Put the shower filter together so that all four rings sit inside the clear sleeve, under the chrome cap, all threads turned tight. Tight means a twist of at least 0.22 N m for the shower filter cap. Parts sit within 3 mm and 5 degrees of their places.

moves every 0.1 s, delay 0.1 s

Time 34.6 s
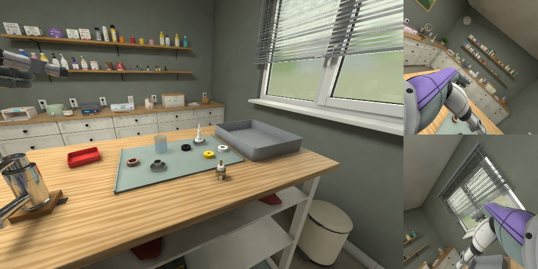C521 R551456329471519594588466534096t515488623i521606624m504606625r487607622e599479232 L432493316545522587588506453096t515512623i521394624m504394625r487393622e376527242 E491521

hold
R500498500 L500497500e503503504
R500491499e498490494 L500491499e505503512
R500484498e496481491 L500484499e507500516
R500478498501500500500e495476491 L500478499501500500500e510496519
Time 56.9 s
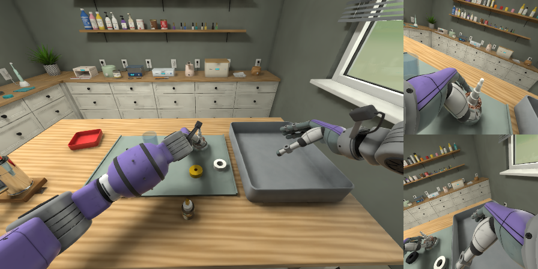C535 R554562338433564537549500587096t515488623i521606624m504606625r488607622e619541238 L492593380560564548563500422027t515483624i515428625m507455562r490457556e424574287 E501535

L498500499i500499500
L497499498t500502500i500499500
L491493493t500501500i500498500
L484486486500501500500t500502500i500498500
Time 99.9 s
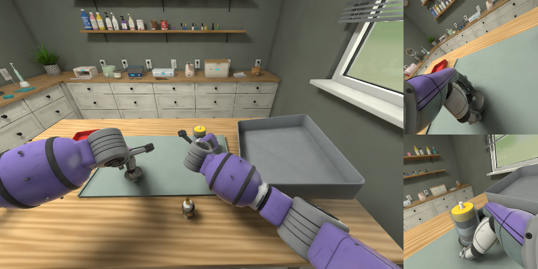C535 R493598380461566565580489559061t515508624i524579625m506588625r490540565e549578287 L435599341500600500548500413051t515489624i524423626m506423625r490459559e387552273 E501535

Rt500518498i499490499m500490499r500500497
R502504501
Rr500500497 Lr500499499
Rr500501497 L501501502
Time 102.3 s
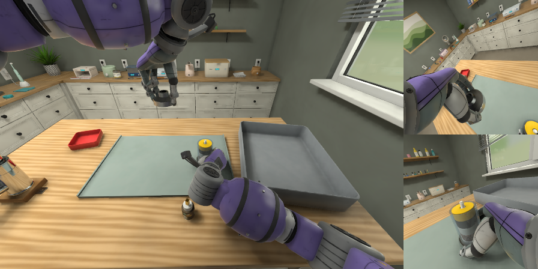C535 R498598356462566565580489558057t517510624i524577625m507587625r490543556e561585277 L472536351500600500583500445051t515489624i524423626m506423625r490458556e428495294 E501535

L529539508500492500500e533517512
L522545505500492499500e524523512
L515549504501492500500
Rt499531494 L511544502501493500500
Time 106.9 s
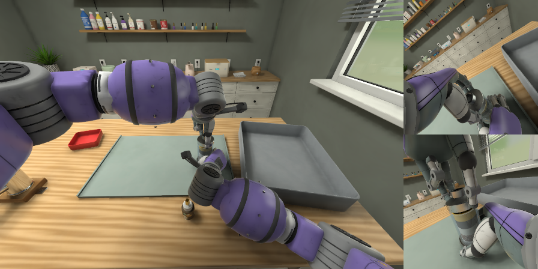C535 R498598356462566565580489558057t516510624i524577625m506587625r490543556e561585277 L498574356499600500504500400051t516488624i523422625m507423625r490457556e429519302 E501535

R500504500500500500500 L499500500500550499500
L499500500500546499500
L499501500500544500500
L499500501499543500500
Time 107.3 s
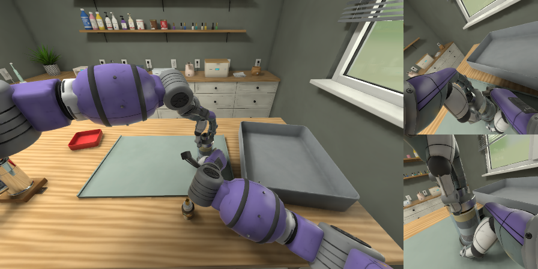C535 R498598356462565565581489558057t516510624i524577625m506587625r490543556e561586277 L498574356500600500435500424051t516488624i523422625m507422625r490457556e418523299 E501535

L499500501499544500500
L498500501499547500500e527524509
L498500501499548500500t498483498i499511499m499510498
L499501500499543499500
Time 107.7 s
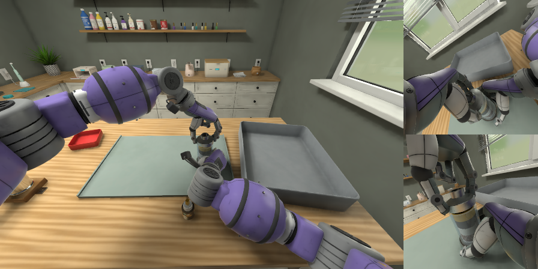C535 R498598356462565565581489558057t516510624i524577625m506587625r490543556e561586277 L498574356499600501402499482051t516487624i523421625m507422625r490457556e424532302 E501535

Ri499486498m500484498 L499501500499534500500
L499501501500530501500
L499501501500525501500
Rt498530495 L499501500500515501500
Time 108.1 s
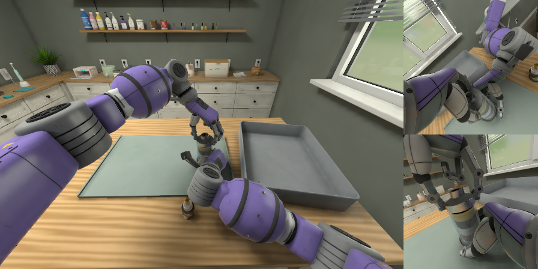C535 R498598356462565565581489558057t516510624i525577625m506587625r490543556e561586277 L498574356501600500407501537050t515487624i524421625m506422625r490457556e443533305 E501535

hold
hold
Rt498529495m500485498 L500500500500500500500
hold
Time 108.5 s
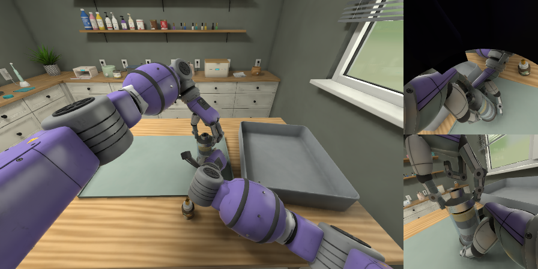C535 R498598356461565565581490558057t516510624i525577625m506587625r490543556e561586277 L498574356501600501413500550050t514487624i524421625m506422626r490457556e451531305 E501535

L499500501
hold
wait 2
L500500500500500500500
hold
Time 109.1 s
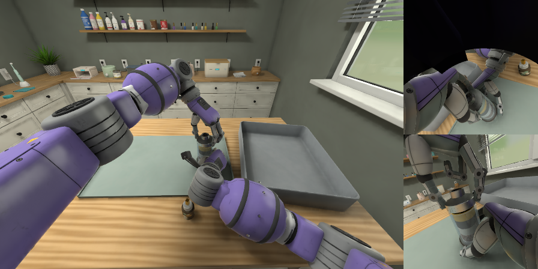C535 R498598356461565565581490558057t516510624i525577625m507587625r490543556e561586277 L498574356501600501413501550050t514487624i524422625m506422626r490457556e451531305 E501535

Lt501483498
hold
L499500501t501488499i499508499m500508499
L499500501499497501500t500497500i500502500m500502500
L499501501499495501500t500501500i500499500m500499500
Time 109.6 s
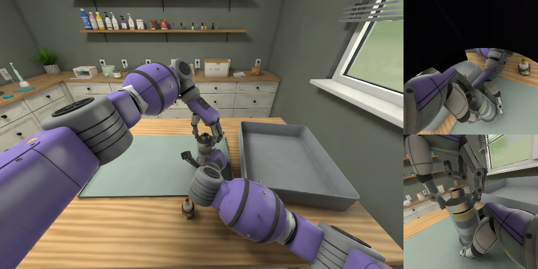C535 R498598356461565565581490558057t516510624i525577625m507587625r490543556e561586277 L499574356501600501413500550051t514488624i524421625m506422626r490457556e451531305 E501535

L499501502500495500500t500501500i500499500m500499500
L499501502500492500500t500502500i500499500m500499500
L499501502500480501500t500503500i500498500m500499500
L499501501500469500500t500504500i500496500m500495499r500501502
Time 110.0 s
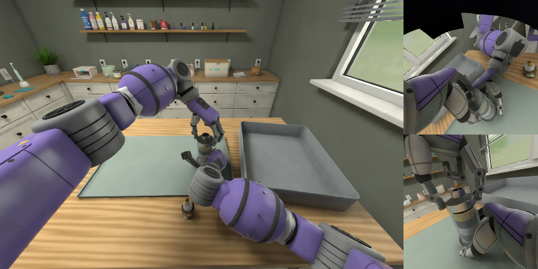C535 R498598356461565565580490558057t516510624i525577625m507587625r490543556e561586277 L498574356500600500408500538055t514489624i524418625m506419626r490457556e446532305 E501535

L499501500500462499500t501502500m500495499r500501505
L499500500500456499500i499498500m500496499r500501505e452499490
L500500499500453499500m500499500r500501505
L501500498500454499500i500501500m500501500r500501505
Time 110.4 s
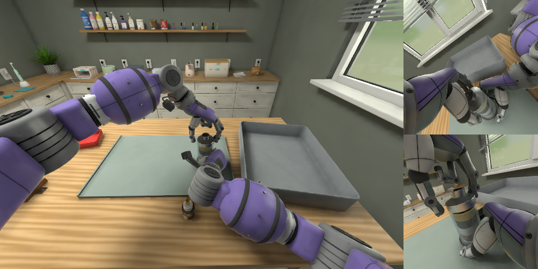C535 R498598356461565565580490558057t516510624i525577625m507587625r490543556e562586277 L498574357499600500402499478062t515492624i524415625m506414625r490458561e426534302 E501535

L501500499500456499500i500501500r500501504
L501500500500455499500r500501503
Rt499530494m500484497 L501500500500454499500
L501500500500451499500
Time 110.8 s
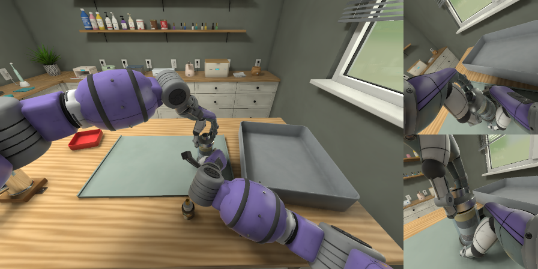C535 R498598356461565565581490558057t516510624i525577625m507587625r490543556e562586277 L498574356499600500439499421062t515492624i523415625m506415625r490459565e418529299 E501535

L501500500500449500500
L501500500500447500500
L500500501500446500500
L500500501499447501500e549496508
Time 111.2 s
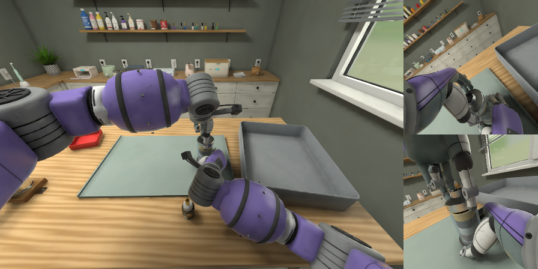C535 R498598356461565565581490558057t516510624i525577625m507587625r490543556e562586277 L498574356501600500513500401062t515492624i523415625m506415625r490460566e428526303 E501535

L501501500499448501500t500499500
Rt499528495 L501501499499447501500e556495502
L500501499499448501500e555490497
L500499499500453501500
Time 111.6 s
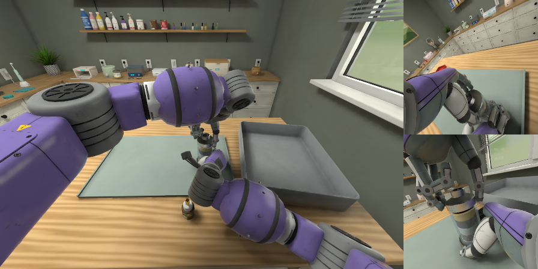C535 R498598356461565565581490558057t516510624i525577625m507587625r490543556e561586277 L498574356501600500580499440062t515492624i523415625m506415625r490460566e449525305 E501535

Rm499485498 L501499499500462501500e544502492
L500501499499469501500
L500501500499473500500e543503488
L501501500500482500500
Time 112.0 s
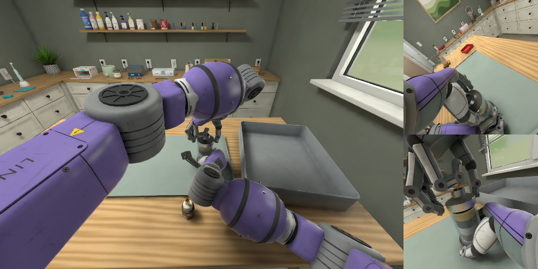C535 R498598356461566565581490558057t516510624i525577625m507587625r490543556e562586277 L498574356500600499600500493061t515491624i523415625m506415625r490460566e469525301 E501535

hold
hold
L499500501500500500500
hold
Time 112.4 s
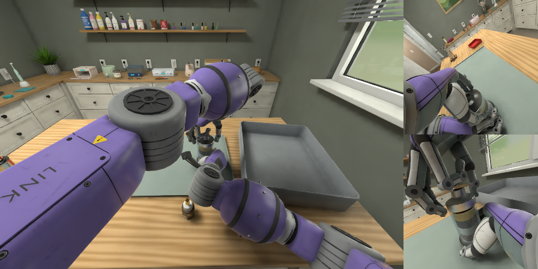C535 R498598356461565565580490558057t516510624i525577625m506587625r490543556e562586277 L498574356500600500600500503061t515491624i523415625m506415625r490460566e477525298 E501535

hold
L500500500500502500500t500499500i500501500m500502500
L500500500500504500500t500495500i500505500m500505500
L500500500500505500500
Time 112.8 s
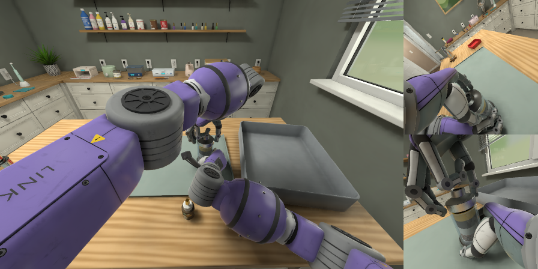C535 R498598356461565565580490558057t516510624i525577625m506587625r490543556e562586277 L498574356500600500600500501060t515491624i523416625m506416625r490460566e477525299 E501535

L500500500500507500500i500505500m500505500
L499500501500518500500t500501500i500505500m500505500e474490508
L500501501500531500500i500505500m501500500
L499501500500538500500t500495500i500502500m500502500
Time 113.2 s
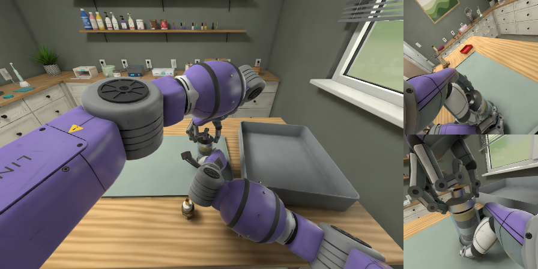C535 R498598356461565565580490558057t516510624i525577625m506587625r490543556e562586277 L498574356500600500598500479054t515490625i523421626m506421625r490460566e469523301 E501535

L500500500500544500500t500486499i500502499m500503499r500500498e453485505
L500500500499550500500t501479497i500505499m499508498r500500497
L499500500499553500500
L499499501500552499500t499481497i499508499m500509498r500500497e448495496
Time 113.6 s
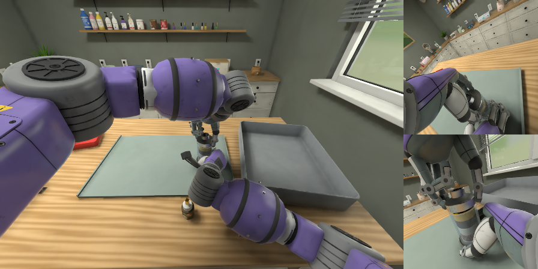C535 R498598356461565565580490559057t516510624i525577625m506587625r490543556e561586277 L498574356499600500561500421050t517487624i524422625m506421625r490459563e449517304 E501535

L499500501500552499500i499509499r500500497
L499500501499553499500e455503492
L498500501499553500500r500500497
L498500501500551499500
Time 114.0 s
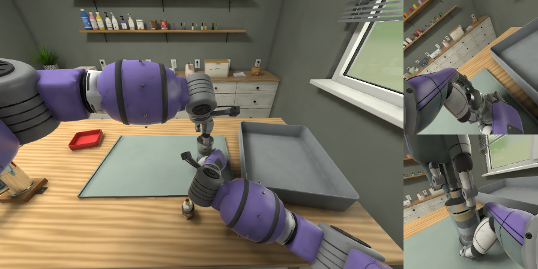C535 R498598356461565565580489558057t516510624i525577625m506587625r490543556e561586277 L499574356499600499485499401050t517487624i524422625m506421625r490459560e428517302 E501535

L498499501500547499500
R501503501 L498499502500543499500t497482497r500499498
L499500503500542499500
L499499503500541500500
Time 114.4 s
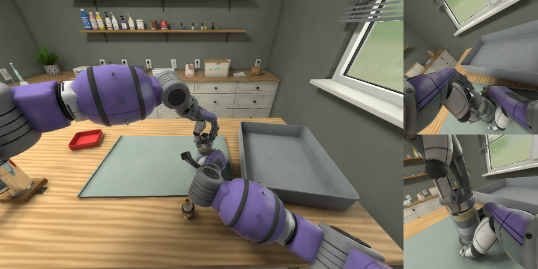C535 R498598356461565565580489558057t516510624i525577625m506587625r490543556e561586277 L499574356500600500424500435050t516487624i524422625m506421625r490459558e418523299 E501535

L499499503500543500500r500499499e517525507
L499500502499548500500
L499500501499547500500
L500500502499541500500
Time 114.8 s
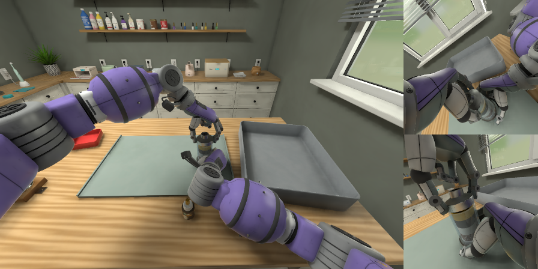C535 R498597356461565565580490558057t517510624i525577625m506587625r490543556e562586277 L498574356500600500400500497050t516487624i524422625m506421625r490458556e425532302 E501535

Rt497528495i498487498 L500500502499532501500
L500500501500528501500
L500500501500522501500
L500500501500511501500
